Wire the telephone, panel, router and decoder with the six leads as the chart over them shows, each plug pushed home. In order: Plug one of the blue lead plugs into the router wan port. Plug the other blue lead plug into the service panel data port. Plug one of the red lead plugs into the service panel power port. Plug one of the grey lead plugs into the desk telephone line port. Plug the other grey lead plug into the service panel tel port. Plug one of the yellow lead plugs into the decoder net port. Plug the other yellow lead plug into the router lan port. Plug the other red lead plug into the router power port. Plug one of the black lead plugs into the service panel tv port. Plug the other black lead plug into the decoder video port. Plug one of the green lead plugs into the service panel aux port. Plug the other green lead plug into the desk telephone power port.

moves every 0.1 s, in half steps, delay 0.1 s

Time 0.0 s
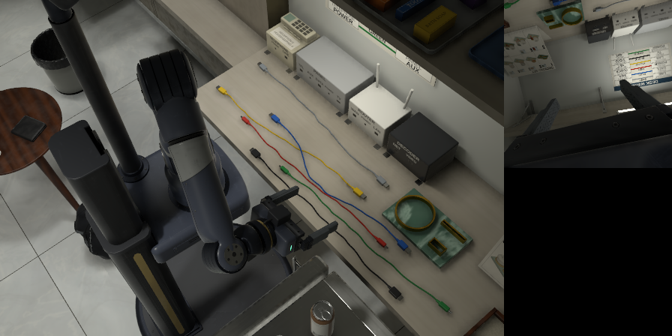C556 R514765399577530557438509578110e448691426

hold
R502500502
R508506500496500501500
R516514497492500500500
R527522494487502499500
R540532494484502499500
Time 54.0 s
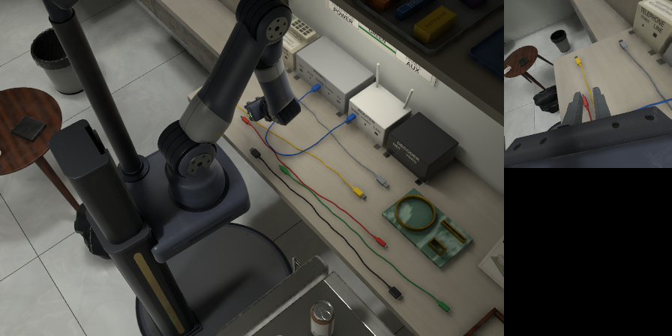C556 R473833530457563565583500555021e491712487

R478542494500486500500
R489528498
R496514499
hold
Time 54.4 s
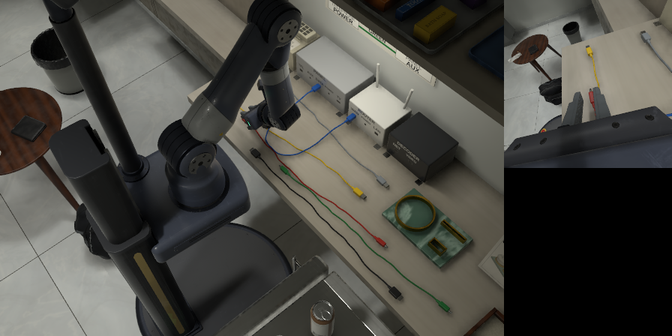C556 R468842529450563559576500565021e496720493

hold
hold
R497504503
R493512506
R490526510
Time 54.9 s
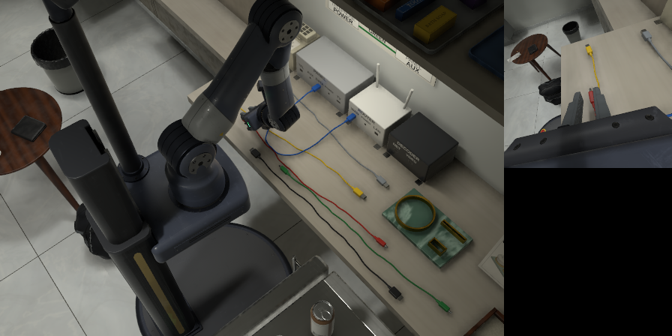C556 R468843529450563559577500564021e496721494

R491536514500502502500
R494538510
R497532503
R500520498
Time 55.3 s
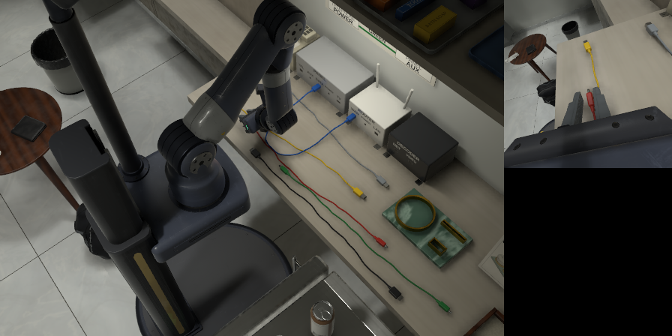C556 R466850532450563560577501564021e499728499

R500510498
hold
hold
R500498498500500500479
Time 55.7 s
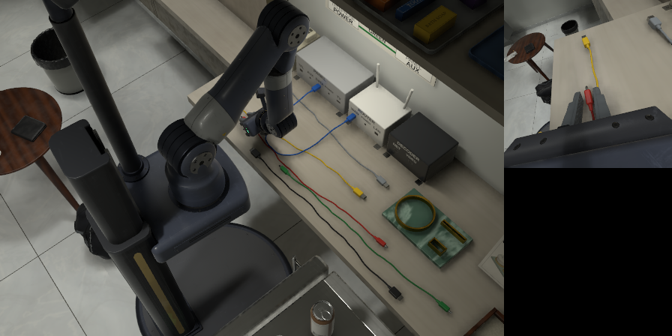C556 R466853532450563560577501564021e500732501

hold
hold
hold
hold
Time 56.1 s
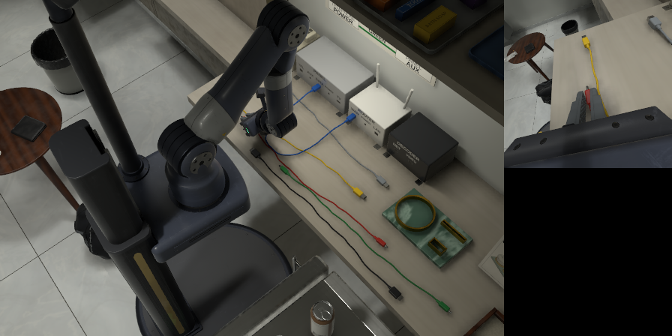C556 R466853532450563560577501564011e500731500

hold
R500486498
R500470498
R506450501502506500500
R513438501502516500500
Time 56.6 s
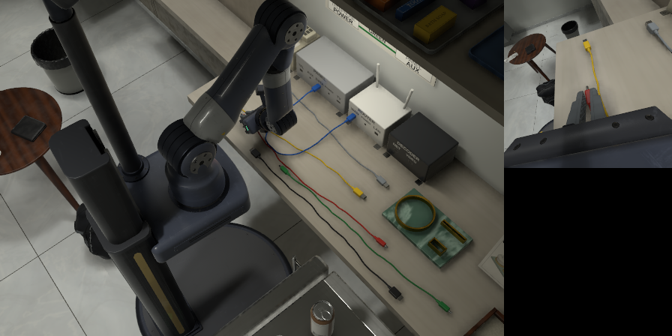C556 R466849532450563560577501563010e499728499

R519442502500526500500
R525458503500534500500
R532468505500538500500
R536474505500538500500
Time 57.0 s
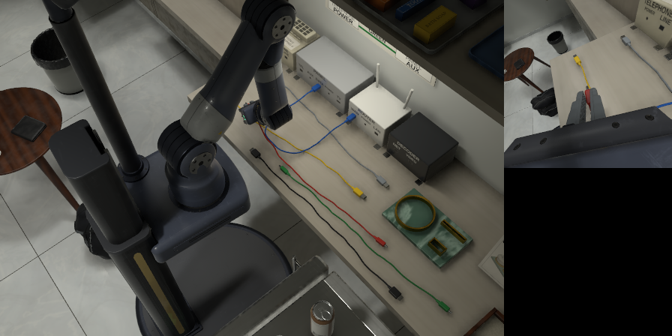C556 R471838533464563569589500546010e493717493

R540480504500540500500
R544486503500540500500
R544490503500538500500
R546492503500538498500
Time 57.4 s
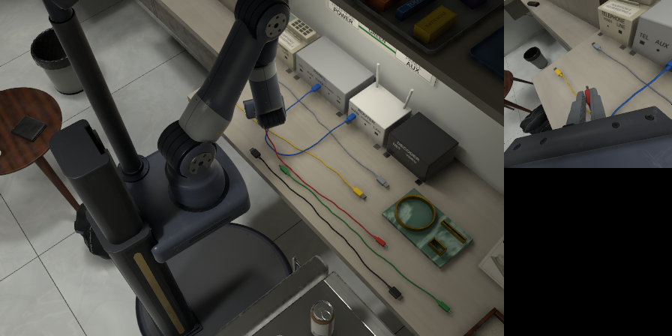C556 R480834534486563576598501518010e489713490

R546494503500538498500
R546496503500540500500
R546498503500540500500
R545498501500538500500
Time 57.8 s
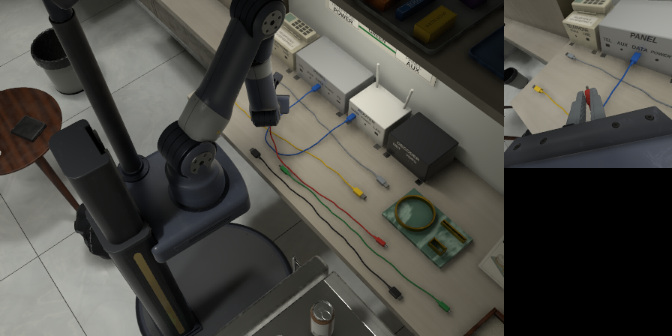C556 R490833535508563577599501489010e487711490

R545496499500538500500
R545496499500540498500
R545496501500540498500
R545496501500538500500
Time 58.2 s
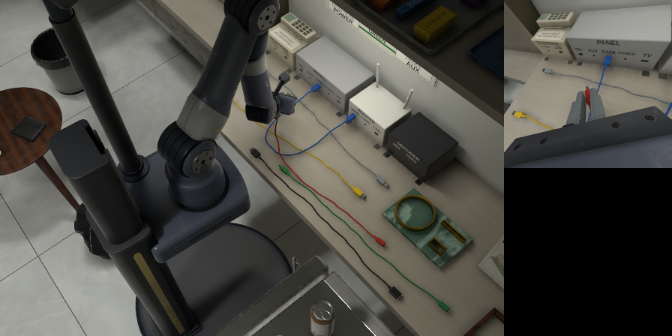C556 R500833535530563571592500460010e484711493

R545498499500538500500
R545498499500540500500
R543500501500540498500
R546502504500538498500
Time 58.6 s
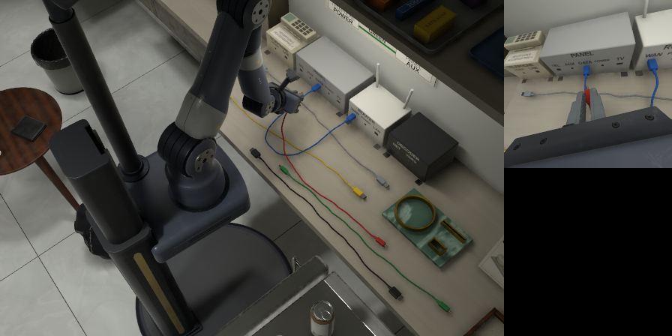C556 R510832535549563560577501436010e480711497

R551506508500530500500
R552508513500522500500
R542508514500514500500
R525508511
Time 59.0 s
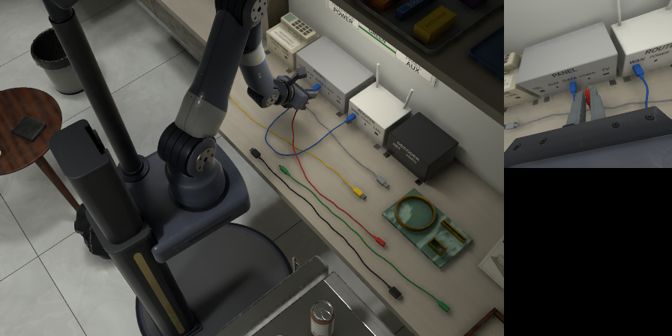C556 R521834538561563548562500422010e478712501

R511504504
hold
hold
R502512502
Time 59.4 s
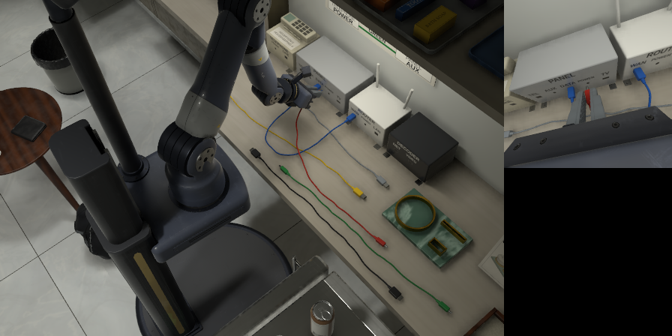C556 R523835539561563547561500421010e480714502

R505526505
R510536508
R515538511500502500500
R517528513
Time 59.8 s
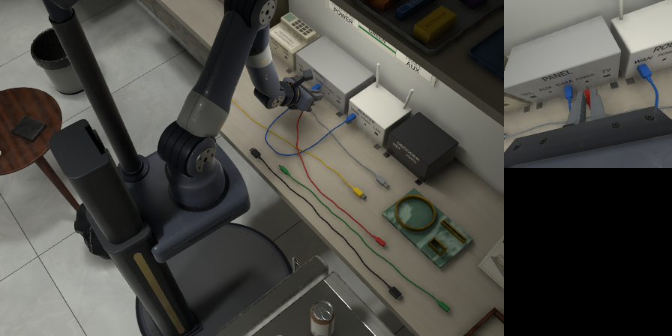C556 R525841541561563547561500421010e482718505

R515510511
R511500506
R509498504
R510498506
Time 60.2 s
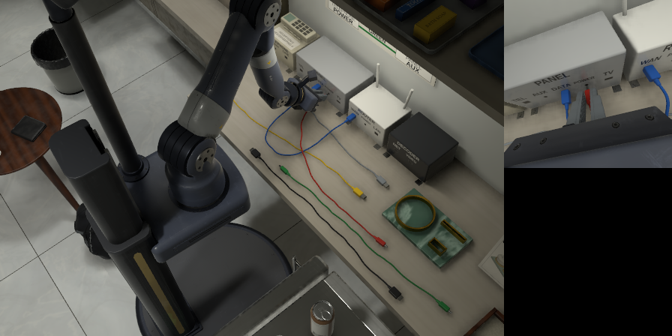C556 R528844543562563547560500420010e485722507

R510498506502500498500
R512498508
R512498510
R515498511
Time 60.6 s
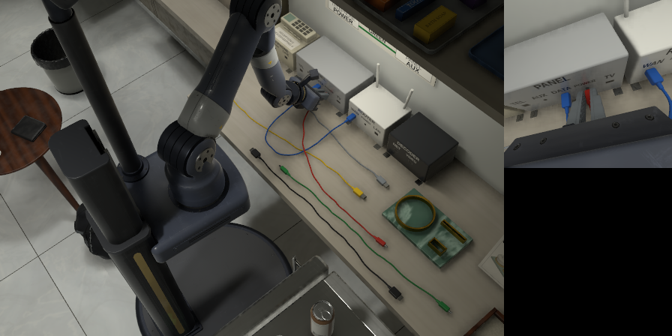C556 R529844544562563547561500420010e485723507

R519498512503500497500
R522498516505500495500
R519496514
R519496514
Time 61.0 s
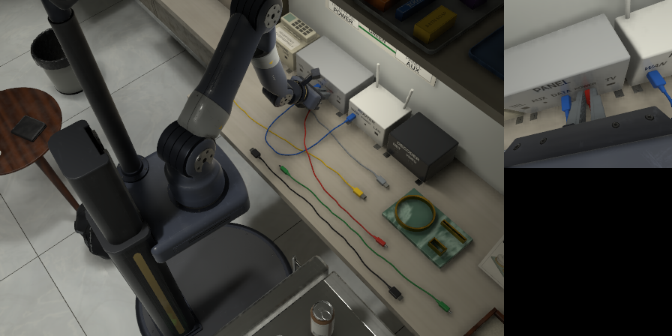C556 R530844545562563547561500420011e486723507

hold
R512496510503500495500
R507498503502500498500
R502498500
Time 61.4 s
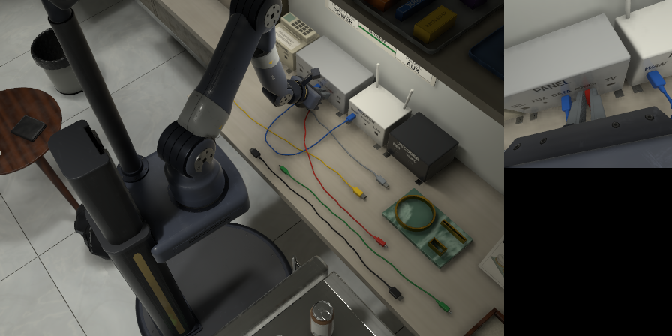C556 R530844545562563547561500420010e486723507

R497498497502500500500
R497498497500500500500
hold
hold
R497498497500500500514
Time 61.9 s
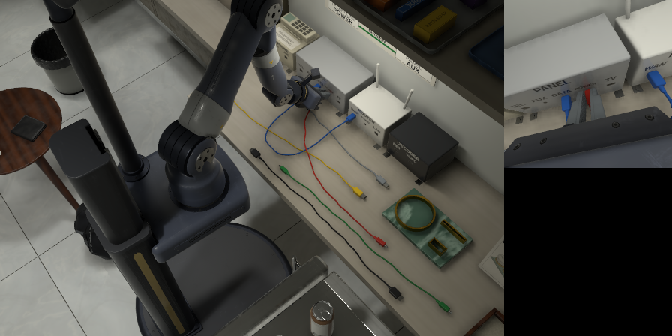C556 R530844545562563547561500420010e486723507

hold
hold
hold
R500496498
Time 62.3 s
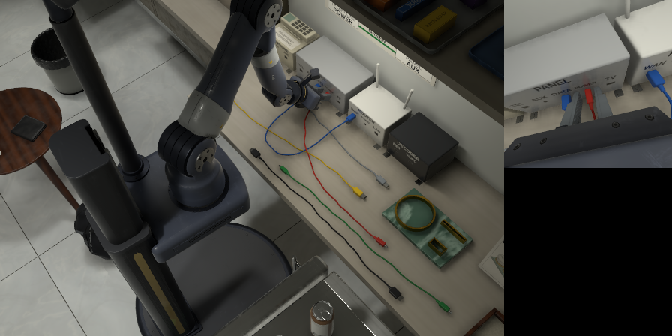C556 R530844544562563547561500420024e485723507

R495486495
R488474492500498500500
R473456498500492500500
R460446506500484500500
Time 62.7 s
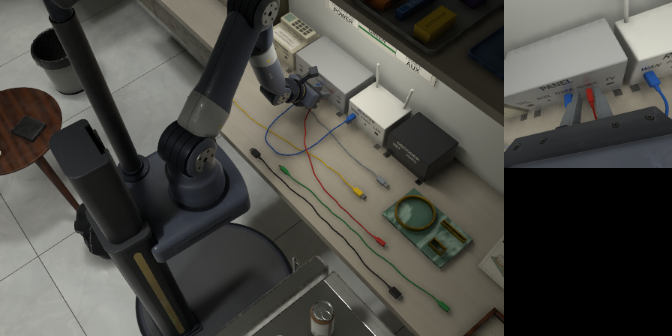C556 R528840544561563548562500421024e484720505

R454454516502474500500
R456468526502466500500
R458482534502462500500
R459490535500460500500
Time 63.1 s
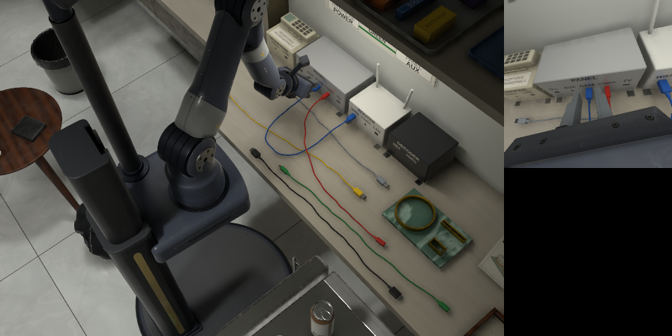C556 R519831549550563560576500435024e478712500

R461494537502460500500
R461496539502460500500
R461500539502460500500
R461498537502460500500
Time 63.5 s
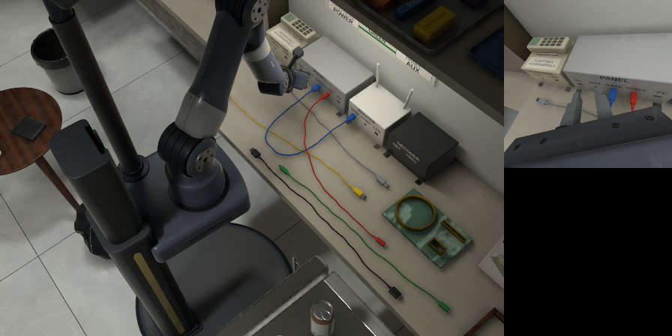C556 R510830557531562572592500461024e479711499

R460498535502462500500
R461498537502462500500
R461500537502462500500
R460498535502460500500
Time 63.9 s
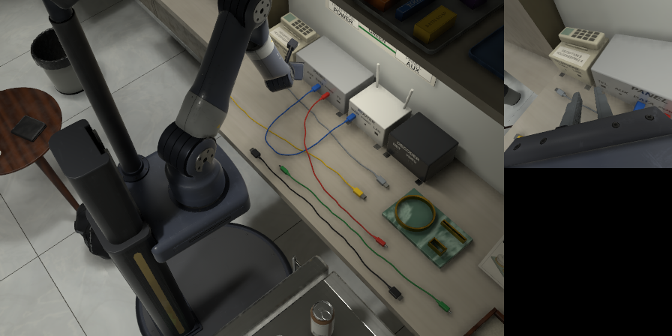C556 R501830566509561579599500488024e480713500

R460498535502460502500
R462500533500462502500
R460502533500460500500
R460504533502460500500
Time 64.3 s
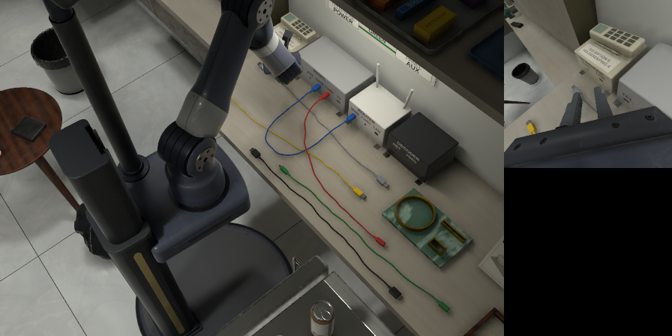C556 R493831573486561578598500518024e481716503

R462512531502462502500
R464520530502462502500
R467534529502470502500
R472546524500478500500
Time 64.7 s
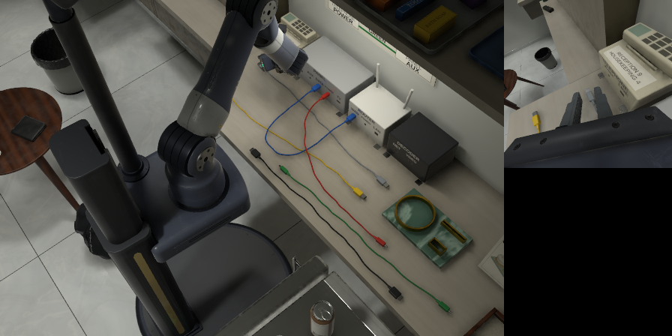C556 R485834581464560572589500545024e483722508

R481542516500488500500
R493526506
R498512500
hold
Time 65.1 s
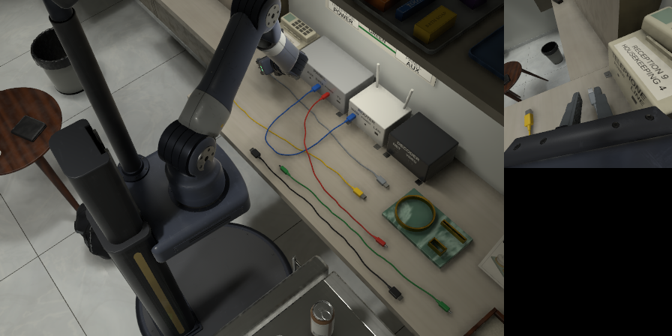C556 R481842584459560569586500551024e485730514

hold
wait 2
R498504500502498500500
R497512507502494500500
R494526511500490500500
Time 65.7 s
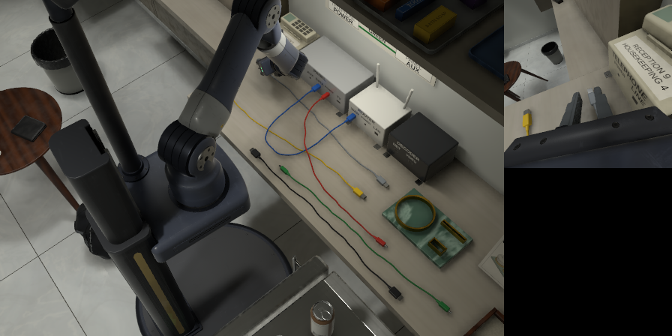C556 R481844584458559569585500552024e485731515

R492536512500486500500
R496538509500490500500
R498534502500496500500
R500522498
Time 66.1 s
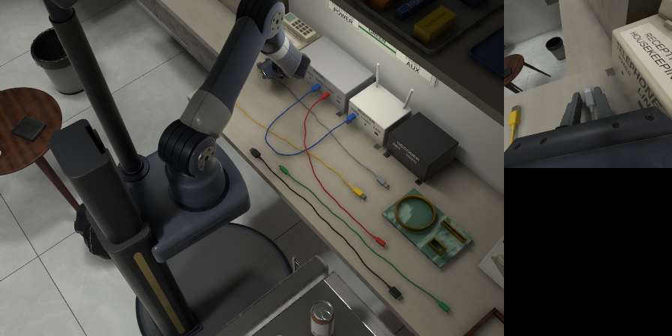C556 R480851587453559565581500558024e487739519

R500510498
hold
hold
R499498496500500500475
hold
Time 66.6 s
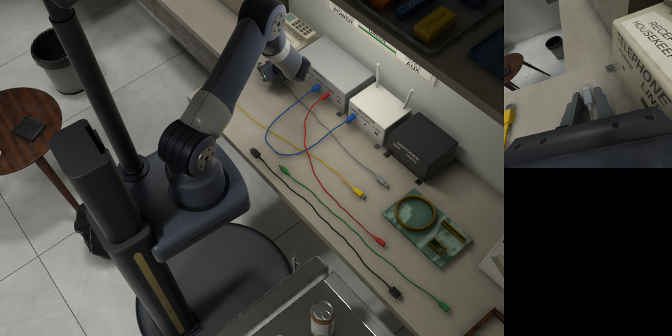C556 R480854587453559565581500559024e487742520

R500498498
hold
hold
hold
R497488497
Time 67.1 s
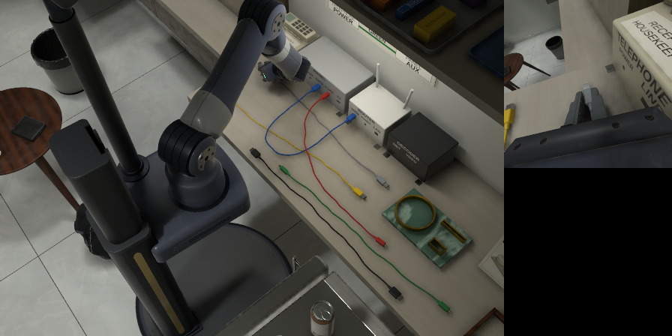C556 R480854587453559565581500559015e487742520

R495478495
R494464493500504500500
R494458491500510500500
R496464493502520500500
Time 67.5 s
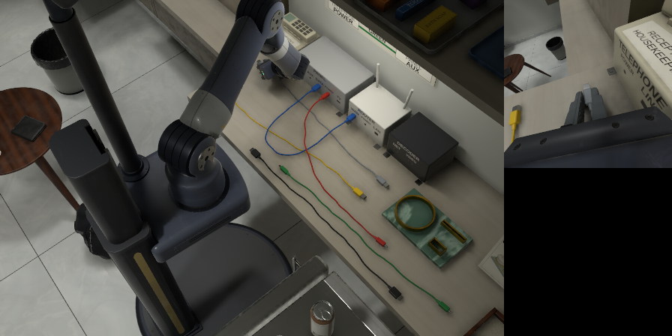C556 R479850587454559566582500558015e486738518

R499474496502530500500
R502480498500536500500
R503482497500538500500
R505484497500538500500
